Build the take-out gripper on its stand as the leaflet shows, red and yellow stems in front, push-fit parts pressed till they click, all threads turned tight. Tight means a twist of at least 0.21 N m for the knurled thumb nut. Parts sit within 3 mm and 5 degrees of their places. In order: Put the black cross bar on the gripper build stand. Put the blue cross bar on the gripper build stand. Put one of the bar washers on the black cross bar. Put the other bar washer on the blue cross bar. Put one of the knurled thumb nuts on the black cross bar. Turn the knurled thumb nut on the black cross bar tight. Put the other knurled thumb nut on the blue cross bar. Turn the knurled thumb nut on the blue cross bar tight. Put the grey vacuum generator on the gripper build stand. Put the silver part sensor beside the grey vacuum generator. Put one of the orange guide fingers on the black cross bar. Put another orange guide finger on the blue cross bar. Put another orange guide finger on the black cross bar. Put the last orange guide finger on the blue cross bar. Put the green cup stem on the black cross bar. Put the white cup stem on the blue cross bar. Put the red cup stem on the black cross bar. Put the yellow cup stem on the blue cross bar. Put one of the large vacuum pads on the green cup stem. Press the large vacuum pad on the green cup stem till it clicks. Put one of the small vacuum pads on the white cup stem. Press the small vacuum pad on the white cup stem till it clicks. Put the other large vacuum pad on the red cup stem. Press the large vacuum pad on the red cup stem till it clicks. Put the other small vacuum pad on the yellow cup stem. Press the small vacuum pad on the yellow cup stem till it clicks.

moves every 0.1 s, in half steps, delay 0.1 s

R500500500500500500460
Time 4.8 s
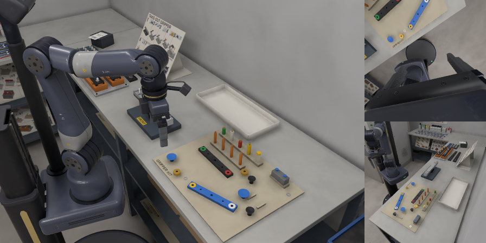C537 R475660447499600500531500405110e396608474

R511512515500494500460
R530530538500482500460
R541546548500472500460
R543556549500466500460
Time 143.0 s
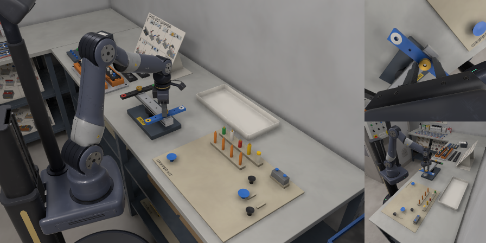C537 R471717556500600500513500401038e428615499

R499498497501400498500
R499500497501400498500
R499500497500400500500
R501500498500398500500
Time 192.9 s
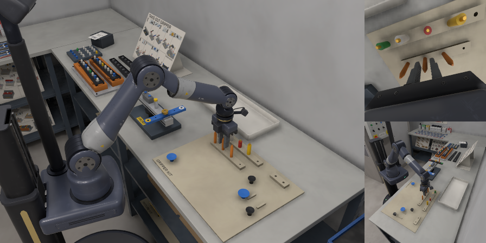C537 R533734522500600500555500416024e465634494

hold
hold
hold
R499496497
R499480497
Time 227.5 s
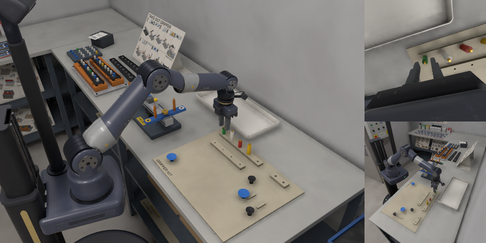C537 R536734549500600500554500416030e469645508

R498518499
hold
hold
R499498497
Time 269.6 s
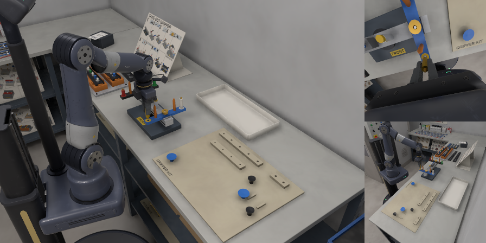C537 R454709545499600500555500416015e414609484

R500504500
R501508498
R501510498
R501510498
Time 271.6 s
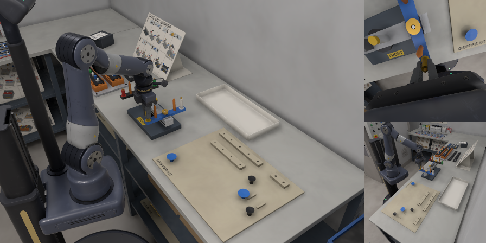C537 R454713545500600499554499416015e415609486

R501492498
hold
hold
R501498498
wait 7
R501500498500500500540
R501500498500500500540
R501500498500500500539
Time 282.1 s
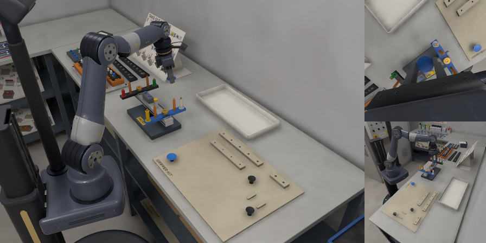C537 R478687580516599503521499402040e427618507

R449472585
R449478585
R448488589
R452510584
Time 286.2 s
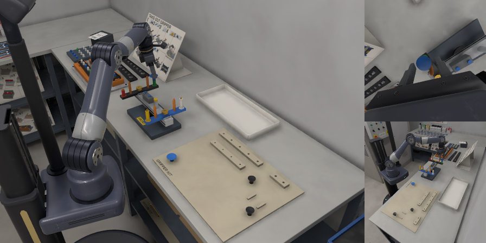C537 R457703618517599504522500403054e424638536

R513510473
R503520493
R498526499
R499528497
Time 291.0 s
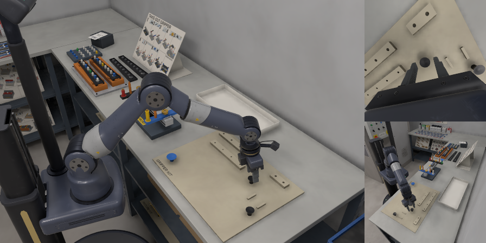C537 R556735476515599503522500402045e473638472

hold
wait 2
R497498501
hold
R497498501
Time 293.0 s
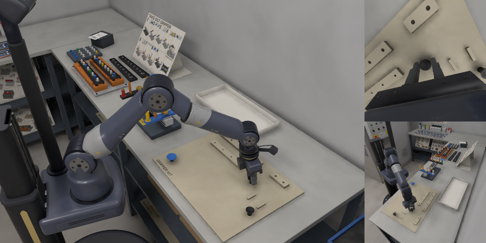C537 R556741477515599503522500402030e475640473

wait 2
R498496499
R498488499
R496476505
R482462523
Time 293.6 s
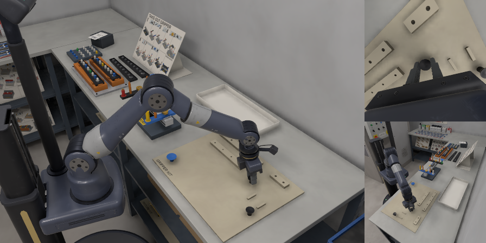C537 R556740477515599503522500402029e475640473

R466454543
R452452563
R445454575
R440454582
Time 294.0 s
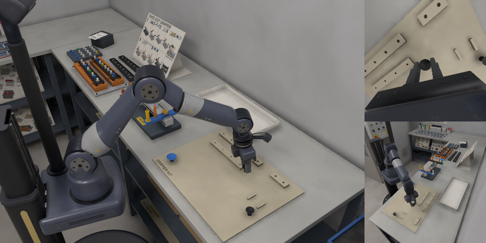C537 R550731486516599503522500402029e468632477

R438458581
R438460581
R438460583
R439460584
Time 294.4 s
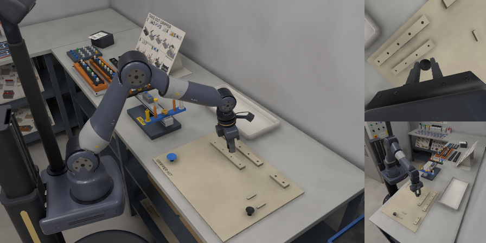C537 R538723502516599503522499402029e456624484

R439460584
R438460581
R438460581
R438460583
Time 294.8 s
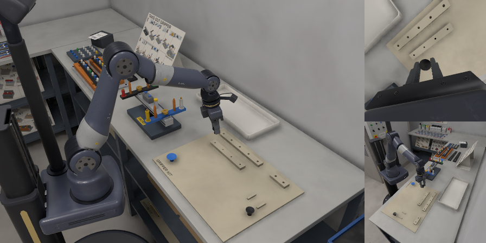C537 R523713522516599503522499402029e445619489

R438460583
R439460584
R440460582
R438462583
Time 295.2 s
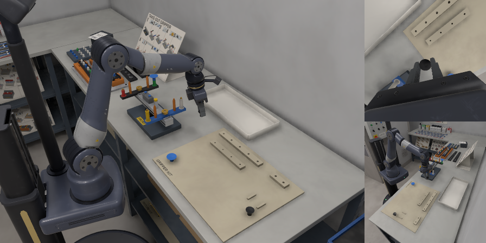C537 R510705541516599503522499402029e437616493

R438466581
R438472581
R442482576
R458500557
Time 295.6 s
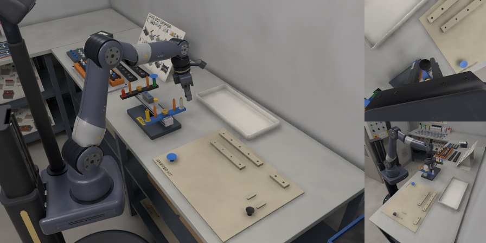C537 R498698557516599503522499402029e432616499

R474514535
R487512516
R495504502
R499500497
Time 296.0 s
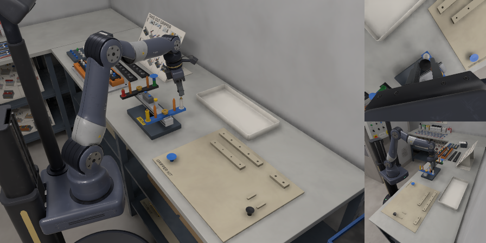C537 R490699568516599503522499402029e431617503

hold
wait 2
R500498496
R502498494
R501498496
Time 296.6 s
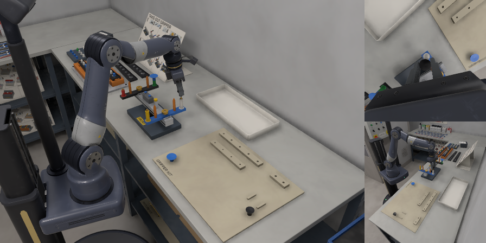C537 R490699568516599503522499402029e431617503

hold
hold
R499504497
R499508497
R499508497
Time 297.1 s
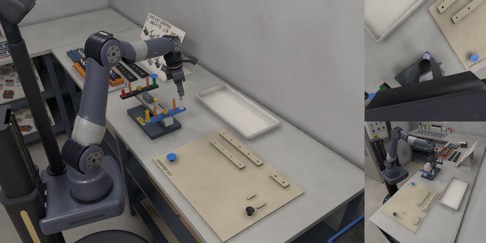C537 R490699568516599503522499402029e431617503

R499506497
R499508497
R499508497
R499506497
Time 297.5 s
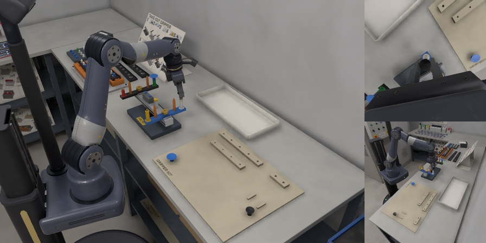C537 R490701568516599503522499402029e431618504

R499504497
R499502497
R499500497
hold
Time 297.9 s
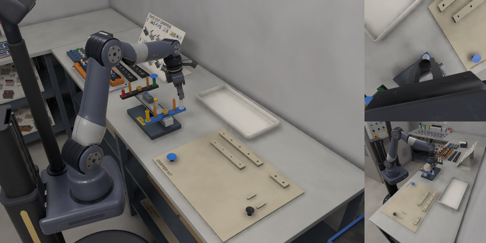C537 R490703568516599503522499402029e431618504

hold
R499498497500500500513
hold
hold
hold
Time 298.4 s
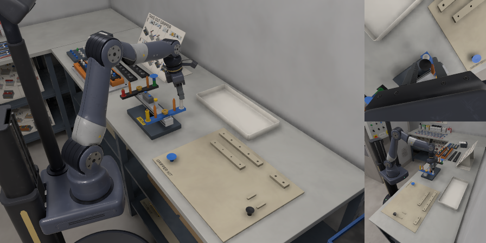C537 R490703568516599503522499402041e431618504

R499490497
R499476497
R508474486
R521486463
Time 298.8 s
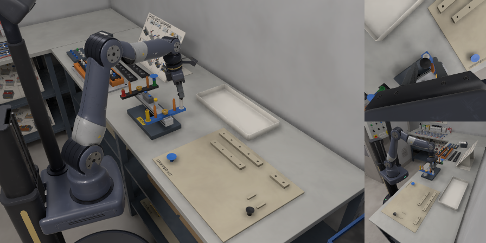C537 R490699568516599503522499402042e431617503

R522500459502500501500
R511510478
R500518494
R498526499
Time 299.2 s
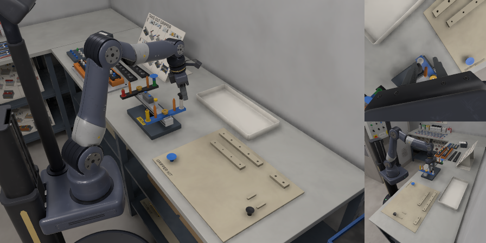C537 R493700562516599504522500402041e431616500

R499530497
hold
R499514497
R499488497
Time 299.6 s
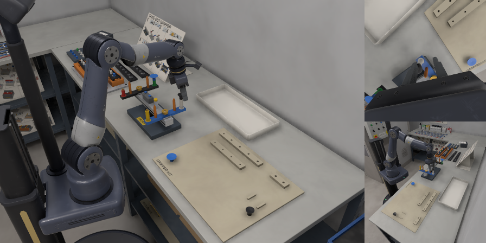C537 R493700562516599506522503402041e431616500

R499476497
R499478497
hold
hold
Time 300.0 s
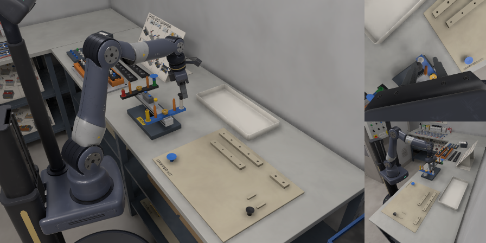C537 R493697562515599504522500402042e431616499

hold
R493482474500506500515
R486470447500516500500
R480488430500526500500
R480522426500532500500
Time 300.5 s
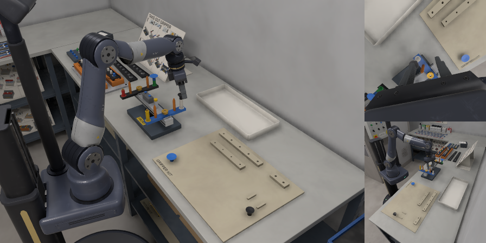C537 R492694557516599503517500401056e428614495

R481538428500534500500
R483540433500536500500
R485540440500538500500
R485540445499536502500
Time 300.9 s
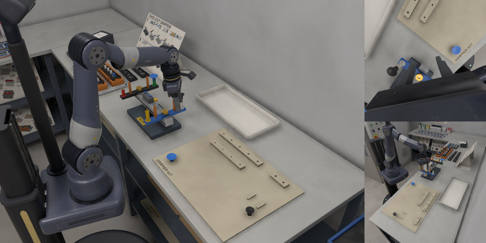C537 R488701541516599499491500400057e423611488

R486540443499536502500
R485538445500536500500
R485538445498534499500
R485540445500534500500
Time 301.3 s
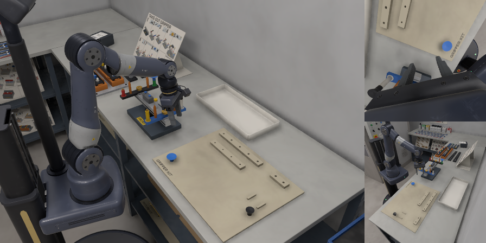C537 R485710530515599495463500407057e421610485

R485544445500536500500
R484552442500536500500
R485560445500534500500
R487566450500532500500
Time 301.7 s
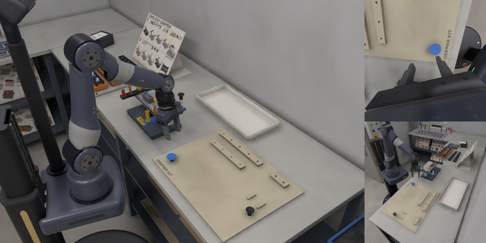C537 R481720517513599491440500420057e422610483

R490564464500522500500
R495554479500510500500
R497530490500504500500
hold
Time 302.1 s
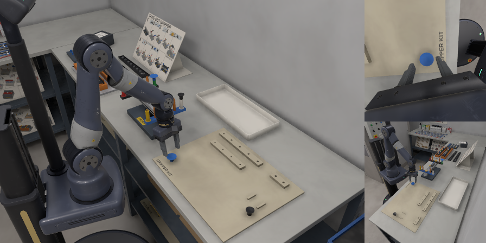C537 R479734510511599489427500432057e428612486

hold
hold
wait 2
R500500500
R500502500
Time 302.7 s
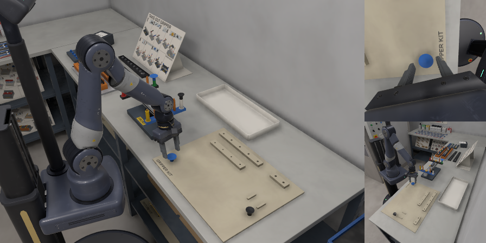C537 R479735509511599489427500432057e429612486

hold
hold
hold
R500510496
R498522493
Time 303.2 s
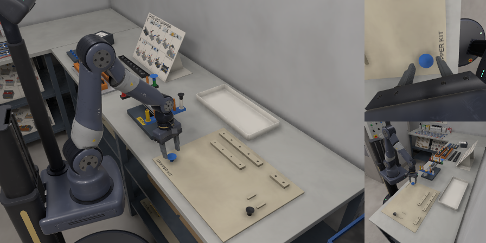C537 R479735509511599489427500432057e429612487

R500526496
R499520497
R499510497
R499504497
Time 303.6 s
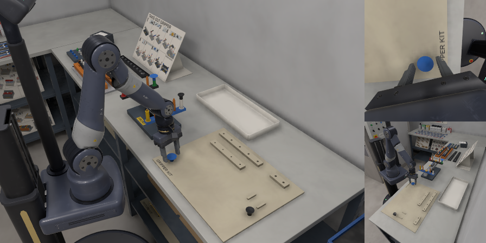C537 R479740509511599489427500432057e433614489

hold
hold
R500498500500500500460
R500498500500500500460
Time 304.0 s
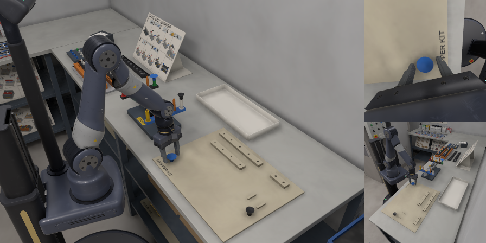C537 R479741509511599489427500432057e433614489

R501500498500500500460
R499500497500500500460
R499500497500500500490
R499500497500500500490
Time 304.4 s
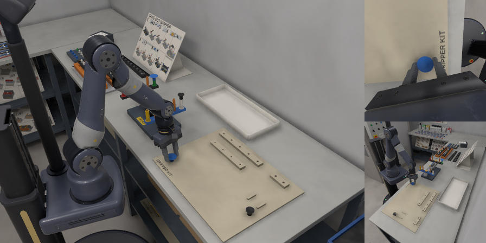C537 R479741509511599489427500432040e433614489

R501498498500500500490
R500488500
R500474500
R498450499
R497430501
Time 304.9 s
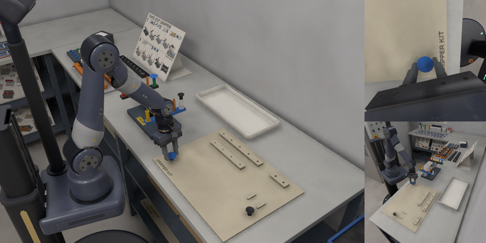C537 R479738509511599489427500432040e431613488

R495412507500498500500
R491400512499496502500
R486398520499492502500
R480400529500488500500
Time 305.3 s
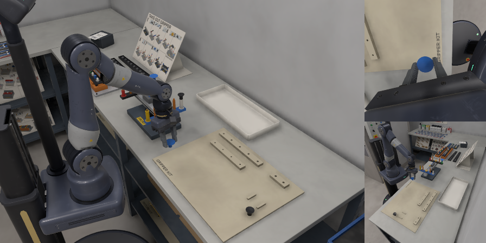C537 R478720510511599489428500431040e418609480

R473410541500484500500
R464420555500482500500
R456436569499482502500
R449456577499482502500
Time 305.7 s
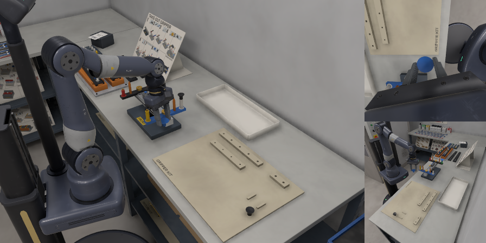C537 R472700519513599490436500423040e408608474

R444474583500480500500
R443490585500480500500
R442498589501480503500
R441502591501480503500
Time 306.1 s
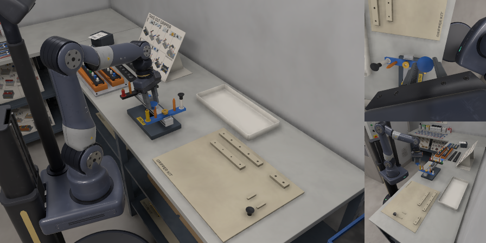C537 R460693537514599491448500415040e409608476

R439500590500480500500
R441500586500480500500
R442502589502478501500
R442502589502480501500
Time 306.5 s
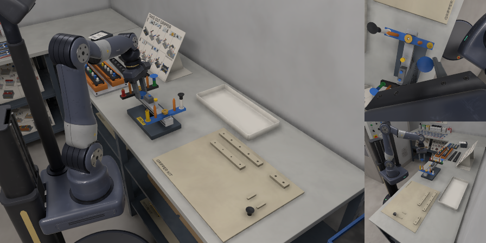C537 R447692556515599493461499408040e411609486

R440502588502480501500
R442502587502482501500
R442506587502484501500
R443514585499484502500
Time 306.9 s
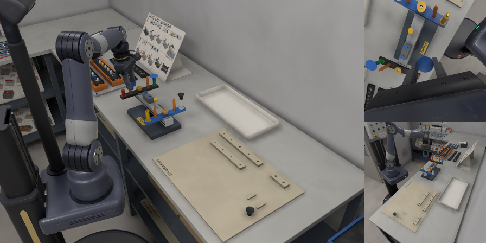C537 R435692576516599495476500403040e411612499

R445524580500486500500
R453534570502488501500
R469540546502492501500
R485538522
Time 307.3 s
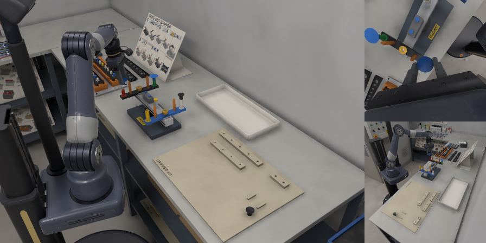C537 R423697594517599497486499401040e408619515

R493524506
hold
hold
hold
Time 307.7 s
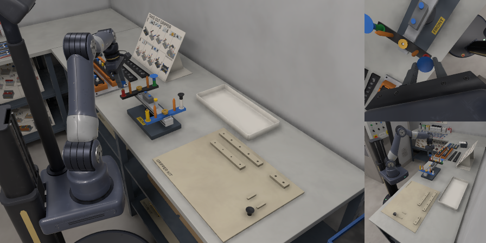C537 R420703597516599497487499401040e407621518

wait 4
R503502497
R503508497
R503510499
R501508498
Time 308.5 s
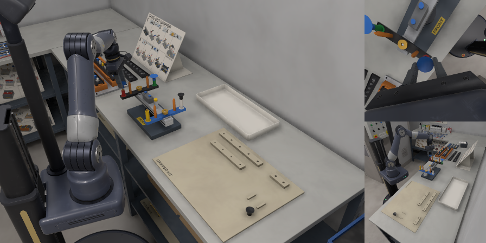C537 R421704597516599497487499401040e408621518

R501508498
R501508498
R501508498
R501506498
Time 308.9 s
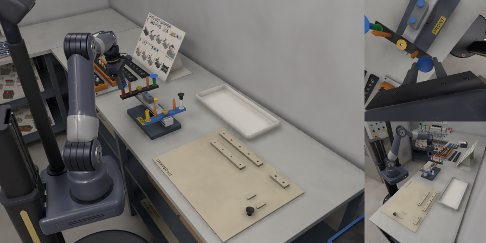C537 R421706597516599497487499401040e408621519

hold
hold
hold
R501500496502500501513
hold
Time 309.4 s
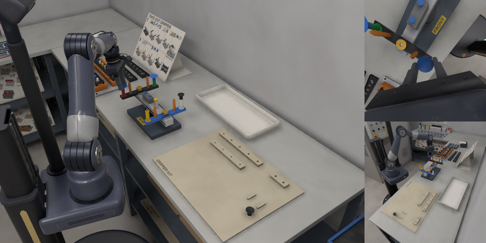C537 R421707597516599497487499401040e408622519

hold
hold
R498490499
R498476499
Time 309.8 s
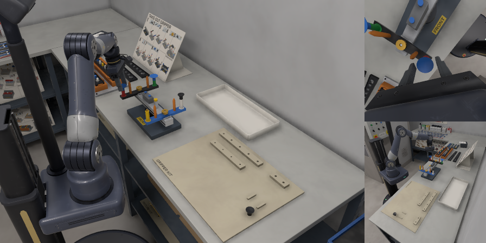C537 R421707597516599498487500401053e408621519

R503474482
R507484449
R507498445
R503510469
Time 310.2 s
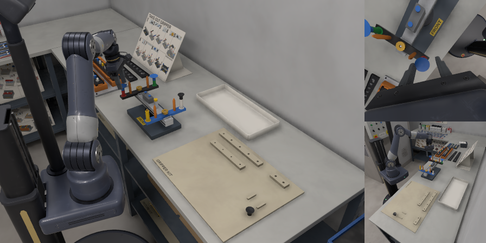C537 R422703592516599498487500401053e408618514

R500520496
R500526500
R501528498
hold
